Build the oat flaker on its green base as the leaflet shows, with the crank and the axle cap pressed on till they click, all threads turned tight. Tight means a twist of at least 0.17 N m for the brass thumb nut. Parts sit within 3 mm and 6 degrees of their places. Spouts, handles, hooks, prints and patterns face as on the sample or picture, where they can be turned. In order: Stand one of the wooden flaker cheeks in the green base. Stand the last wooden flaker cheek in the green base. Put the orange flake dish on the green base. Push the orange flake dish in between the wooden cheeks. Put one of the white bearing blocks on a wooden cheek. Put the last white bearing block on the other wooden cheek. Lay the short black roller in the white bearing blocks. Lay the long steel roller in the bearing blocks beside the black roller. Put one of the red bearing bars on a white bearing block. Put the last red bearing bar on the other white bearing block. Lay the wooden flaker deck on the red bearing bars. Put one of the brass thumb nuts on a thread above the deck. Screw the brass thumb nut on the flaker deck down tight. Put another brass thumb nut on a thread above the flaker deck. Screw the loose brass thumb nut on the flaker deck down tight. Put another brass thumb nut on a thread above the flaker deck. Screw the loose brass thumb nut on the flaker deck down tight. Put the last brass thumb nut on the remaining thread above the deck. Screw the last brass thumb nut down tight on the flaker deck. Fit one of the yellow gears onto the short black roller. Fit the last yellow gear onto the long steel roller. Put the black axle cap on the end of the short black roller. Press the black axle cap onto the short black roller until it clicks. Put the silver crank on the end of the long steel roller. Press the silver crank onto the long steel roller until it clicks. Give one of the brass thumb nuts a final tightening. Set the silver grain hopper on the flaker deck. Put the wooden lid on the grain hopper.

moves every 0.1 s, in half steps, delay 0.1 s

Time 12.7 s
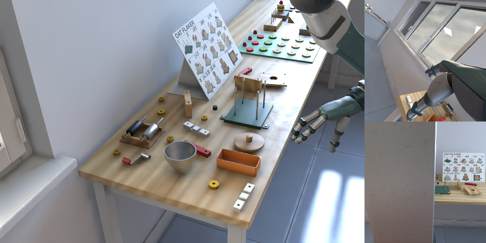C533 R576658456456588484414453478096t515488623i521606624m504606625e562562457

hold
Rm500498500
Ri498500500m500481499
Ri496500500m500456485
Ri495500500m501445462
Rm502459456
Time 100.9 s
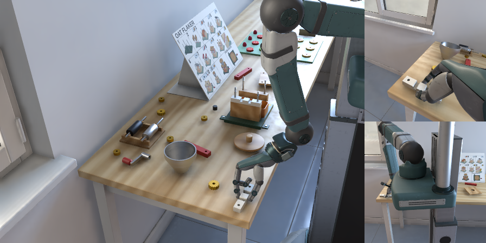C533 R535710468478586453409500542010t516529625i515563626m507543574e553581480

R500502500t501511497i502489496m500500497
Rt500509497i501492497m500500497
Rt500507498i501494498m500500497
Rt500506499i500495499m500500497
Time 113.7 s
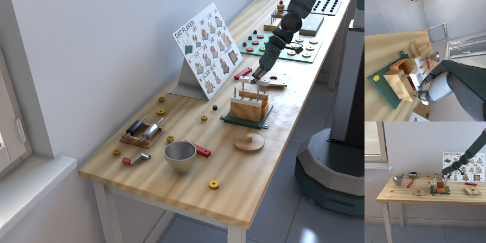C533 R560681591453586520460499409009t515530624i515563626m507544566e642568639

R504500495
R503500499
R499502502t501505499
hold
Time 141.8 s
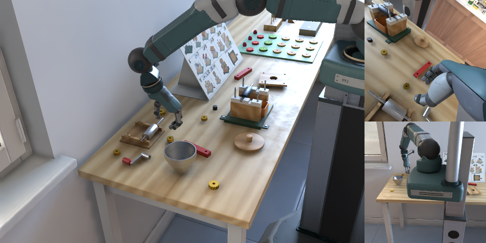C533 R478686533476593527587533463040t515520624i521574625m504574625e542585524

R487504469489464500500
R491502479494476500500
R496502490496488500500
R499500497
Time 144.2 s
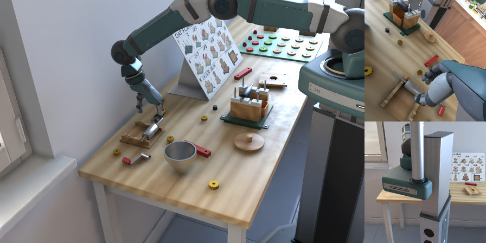C533 R463687547476595520586531459040t515520624i521574625m504574625e525587525

hold
hold
hold
hold
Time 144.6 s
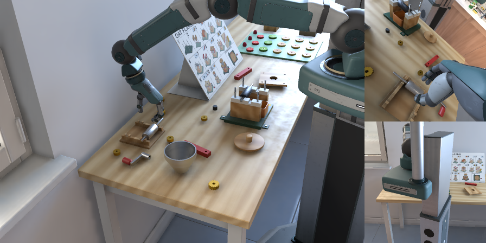C533 R463687548476595520586531458040t515520624i521574625m504574625e525587525

R500504500
R502526501
R501552503500498500500
R501570503
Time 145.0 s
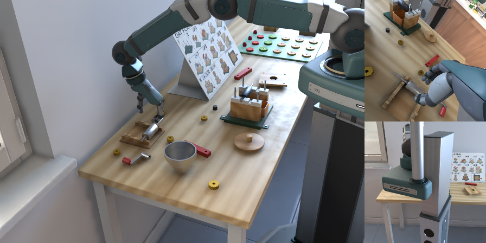C533 R463689548476595520586531458040t515520624i521574625m504574625e525589526

R501572503499498502500
R502558501
R500538500
R498518499
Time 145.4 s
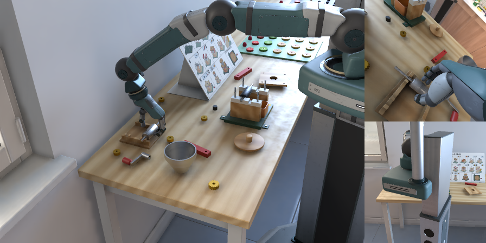C533 R463703549475595520586531459040t515520624i521574625m504574625e524600526

R500506500
hold
hold
Rt500505500i500495500m500495500
hold
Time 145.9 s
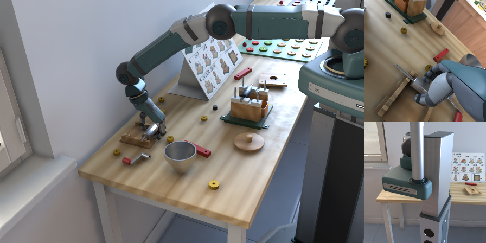C533 R463706549475595520586531459040t515520624i521574625m504574625e524602526

Rt500505500i500495500m500495500
Rt500504500i500495500m500495500
Rt500504500i500495500m500495500
Rt500504500i500497500m500495500
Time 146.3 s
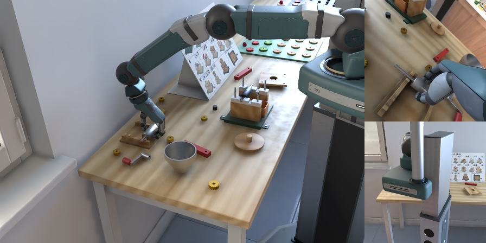C533 R463706549475595520586531459028t515525624i521568626m504568625e524602526

Rt501505499i500497499m500499499
Rt501512497i500493498m500498498
Rt502517495i500490497m500496498
Rm500495498
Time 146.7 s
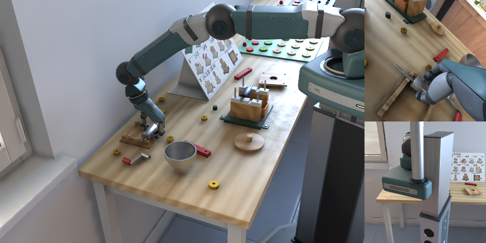C533 R463706549475595520586531459026t515526624i521567625m504567625e524602526

Rt501516495i499488496m500493498
Rt501516496i499488497
hold
hold
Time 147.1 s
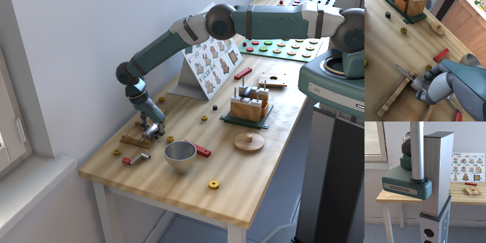C533 R463706549475595520586531459024t515527624i521566625m504566625e524602526

hold
R500474500
R504450502501504498500
R512448507507520499500
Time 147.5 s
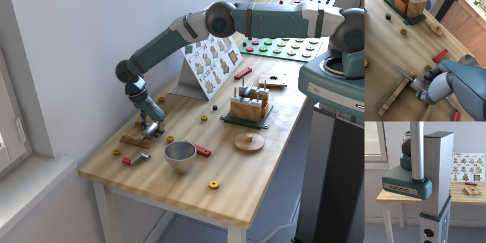C533 R463702549475595520586531459024t515527624i521566626m504566625e524600526

R522460514513538499500
R525474517515546500500
R525486517515548500500
R525490517513548499500
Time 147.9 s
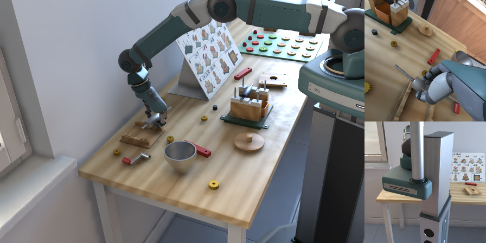C533 R468695552483592534572535440024t515527624i521566626m504566625e525590527

R523488518513548499500
R523490518513548499500
R523490516513548499500
R524488515513548499500
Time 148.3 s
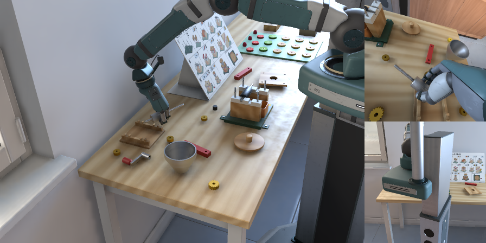C533 R474693557498588547547542422024t515527624i521566626m504566625e527586529

R524488515513548499500
R523486516512548498500
R524486515512548498500
R522486514511548500500
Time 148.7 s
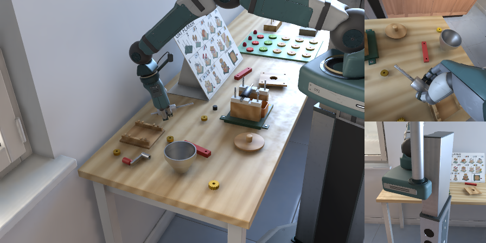C533 R479691560518583553517550415024t515527624i521566626m504566625e529582532

R522486514513548501500
R522488514511548500500
R523486512512548498500
R523486512510548498500
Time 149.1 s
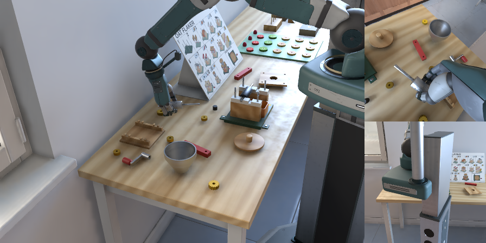C533 R485688563536579550487557419024t515527624i521566626m504566625e531578534

R524486515511548500500
R522486514511550500500
R523486512509550499500
R523484512509548499500
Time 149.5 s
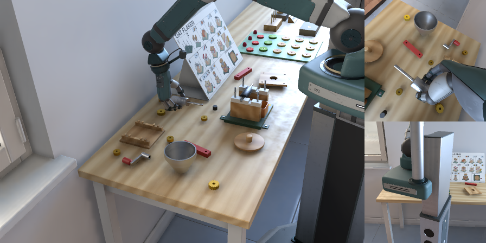C533 R491686566554575539460563434024t515527624i521566626m504566625e534574537

R525484513509548499500
R525486513509550499500
R523486512509550499500
R525484513509548499500
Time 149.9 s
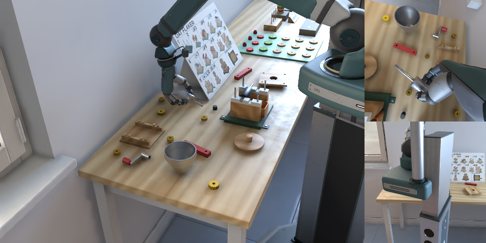C533 R497683568565573522439567457024t515527624i521566626m504566625e537569540

R525484513507548499500
R525484513507550499500
R525484513507550499500
R525484513506548500500
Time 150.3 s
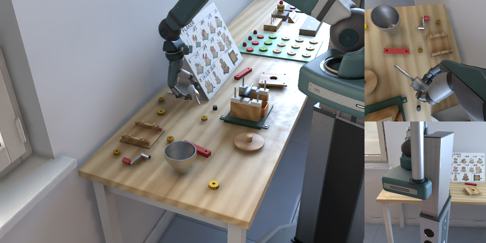C533 R502680570570571500429569486024t515527624i521566626m504566625e541564543

R525484513506548500500
R526484511506550500500
R528484512507550499500
R528484512506548500500
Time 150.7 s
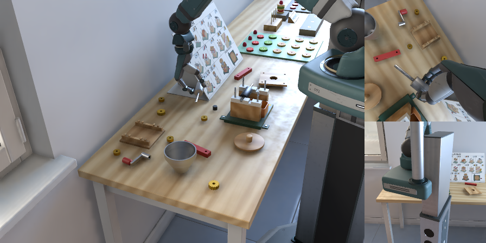C533 R508677572566572478430569516024t515527624i521566626m504566625e546559545

R528486512506548500500
R528484512504548500500
R528484512505550498500
R528484512504550500500t500516495m501494498
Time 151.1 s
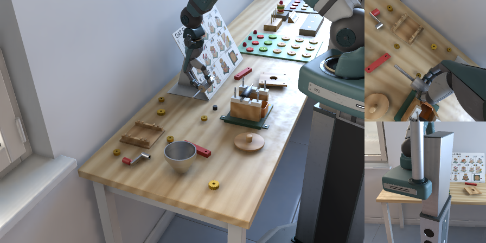C533 R514674574555573459441568543024t515527624i521566626m504566625e552554546

R528484510506550500500
R530484511504550500500
R528484510504548500500
R528486510504548500500
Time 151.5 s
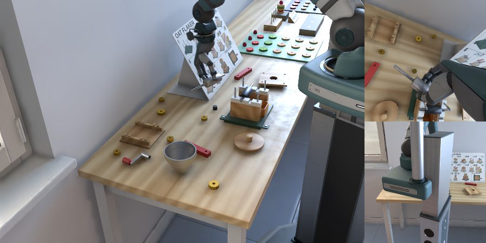C533 R519671575536575444462566565024t514527624i521566626m505567625e558548547

R529486508504550500500
R531486509504550500500
R532486507504548500500
R532486507504548500500
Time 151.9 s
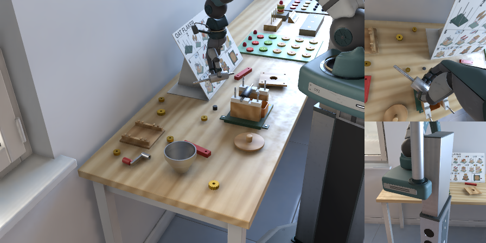C533 R525669577513577438488564576024t514527624i521566626m505567625e564543547

R528488505504546500500
R517492505502528501500
R506496502
hold
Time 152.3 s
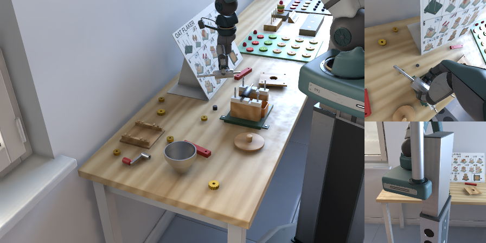C533 R529667578496578438509562578024t514527624i521566626m505567625e569540546

R498498499500500500500t502516496i500488496
hold
R500498500
R502498501500504500500
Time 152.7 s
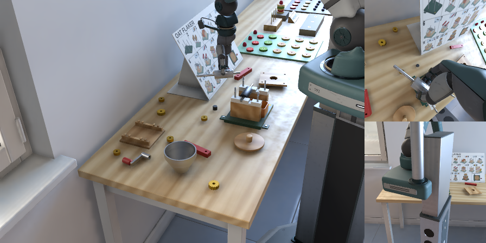C533 R529667578496578438509562578024t514527624i521566625m505567625e569540546

R514496502502520501500
R526492505504538502500
R533490505504548502500
R531492504502552501500
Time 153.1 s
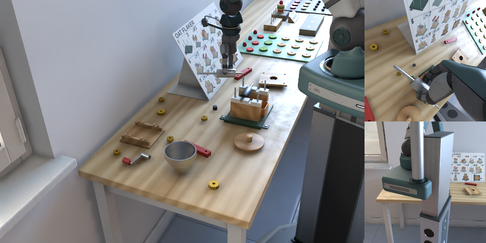C533 R532666579484579441523561576024t514527624i521566625m505567625e571538545

R529494504502550501500
R532494502504550502500
R532496501504550502500
R532498501502550501500t503516496
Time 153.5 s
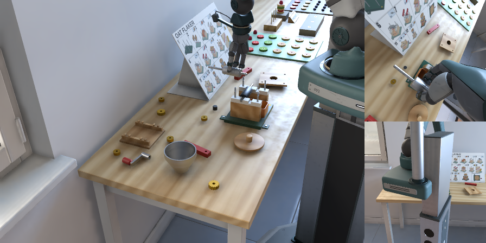C533 R538666580462580453549560563024t514527624i521566625m505567625e576535543

R530500502501548503500
R529502499503548503500
R529506497503550503500
R529508497501550503500
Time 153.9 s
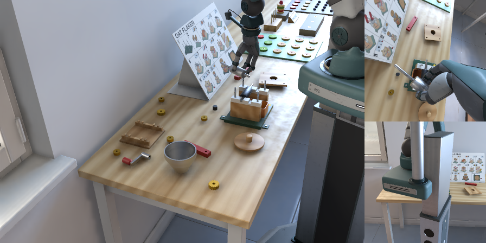C533 R544666581447580472568560542024t515527624i521566625m505567625e580532542

R529512497501550503500
R530518495501550503500
R529522493503550503500
R529526493503550503500
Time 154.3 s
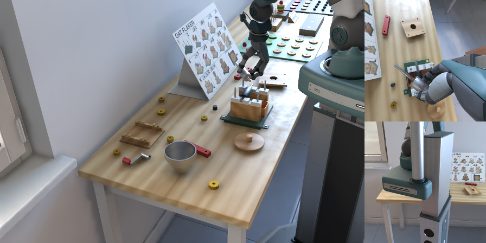C533 R549670581438578495577562515024t515527624i521566625m505567625e581532542

R527526492500548504500
R527528492500548504500
R527530492502550505500
R527532492502548505500
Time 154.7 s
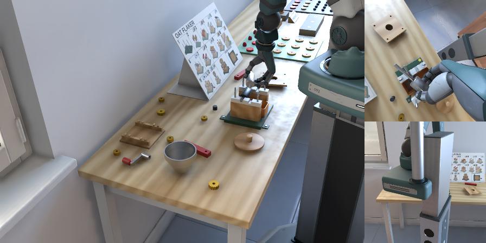C533 R555676580438576519575565487024t515527624i521566625m505567625e580534545

R521536496500538504500
R514536497499524502500
R507522499500512500500
R503506499
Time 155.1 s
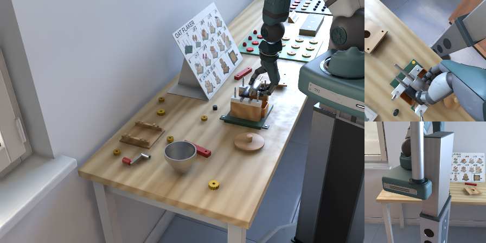C533 R559684580442574534568567469024t515527624i521566625m505567625e578539551

hold
R501498498
R501500498
R499506497496500498500
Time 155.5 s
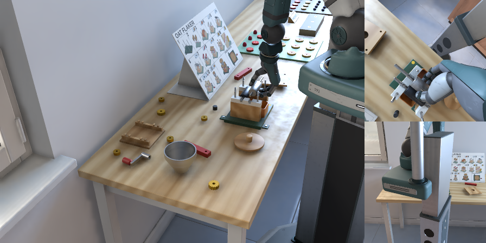C533 R559684580442574534568567469024t515527624i521566625m505567625e577540552

R497514497494500498500
R497516497
R498514499498500499500
R500514500
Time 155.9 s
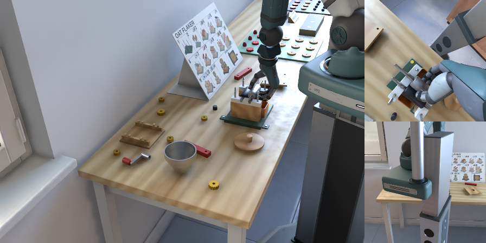C533 R559687579444576532569565467024t515527624i521566625m505567625e576542554

R500512500
hold
hold
hold
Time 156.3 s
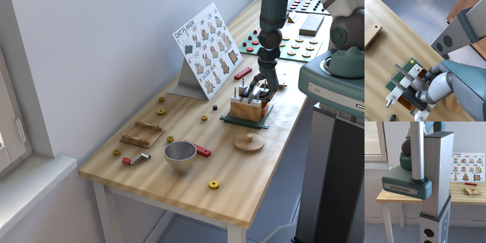C533 R559690579444576532569565467024t515527624i521566625m505567625e574544555

R500500500t501508498i500494499m500497499
Rt501500500i500499500m500499500
Rt500498500i500502500m500502500
Rt500496500i500504500m500504500
Rt500493500i500505499m500505499
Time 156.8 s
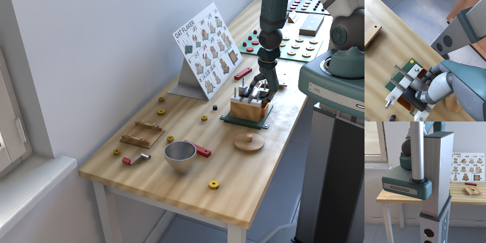C533 R559690579444576532569565467028t516526624i521569626m505569626e574544556

R500500500t500495500i500505499m500505499
Ri500503500m500503500
Ri500501500m499500500
Ri500499500
Rm500499500
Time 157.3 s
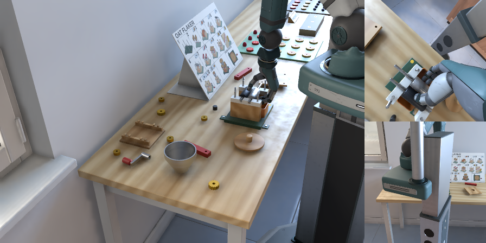C533 R559690579444576532569565467038t516521624i522574625m504574625e574544556

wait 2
R509488495
R517476490500502500500
R520474489500504500500
R515478489
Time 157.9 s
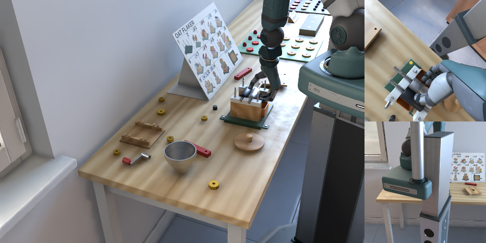C533 R560687578444576533568565467038t516520624i522573625m504573625e576542554

R509488495
hold
hold
hold
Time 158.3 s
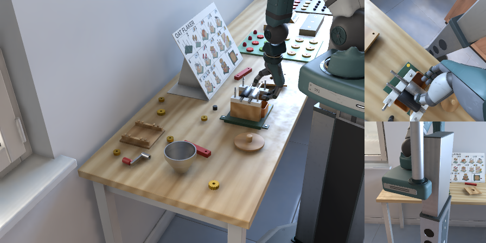C533 R563684577444576533568565466038t516520624i522573625m504573625e578539552

Rt499499500i499502500m500499500
Rt499492501i498510502m500490495
Rt499481502i496521502m500478479
Rt500473500i495527499m501473461
Rt501476497i496521496m502482457
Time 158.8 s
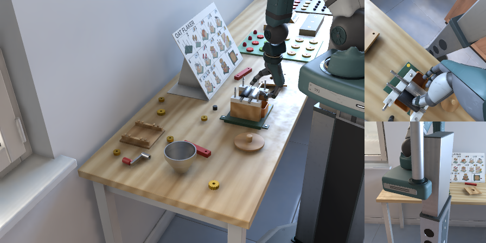C533 R563684577444576533568565466051t514507626i519590628m504556611e578539552

Rm501493472
Rt500493498m501499489
Rm500500497
hold
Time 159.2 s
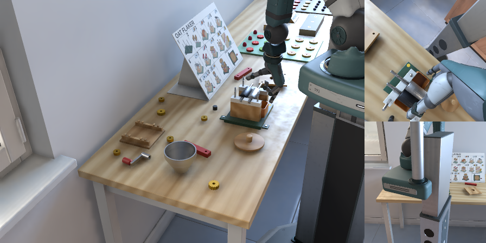C533 R563684577444576533568565466072t515488623i515606624m506544575e578539552

hold
Rm500500499
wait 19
R500468500t500516502i499484502
R496436498500498500500t500517502i499483502
R488412493504486502500t500515501i500486501
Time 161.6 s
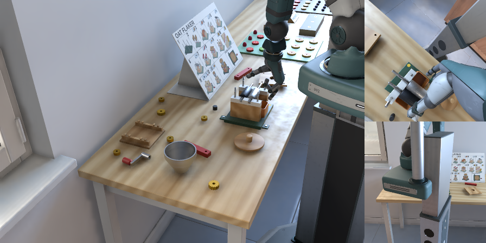C533 R562680577444576533568565466059t515496624i515596626m506544574e580537550

R476404490506472500500t500510500i500490500
R467422486506460500500t500511500i500490500
R459448483508452501500t500512500i500490500
R455472483511448500500t500511500i500489500
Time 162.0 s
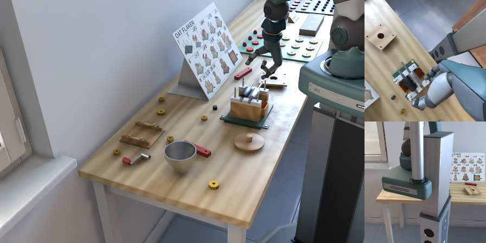C533 R557662574437574523573566485037t515511625i515582626m506544574e588525532

R453486482511448500500t500509500i500494500
R453494482511450500500t500501500i500494500
R454498481511450500500t500503500
R454504481511450500500t500502499i500495499
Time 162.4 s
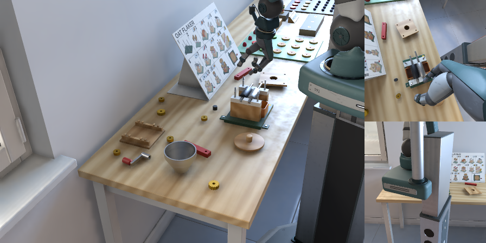C533 R547659570432573503572566519024t515519625i515573626m506543574e588524527

R451508482511450500500t501509498i501490498m500500498
R447510486513450501500t500501500i500500499m500500501
R445510487513450499500i500503500m500500501
R442510488513450499500
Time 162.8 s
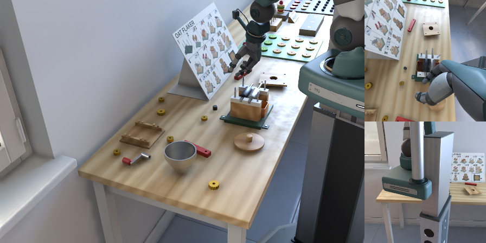C533 R537661566435574484559563550017t515524624i515568625m506543574e583525528

R443510487513450499500t500499500
R442510484513450499500
R442510482515450500500
R445512481515452500500
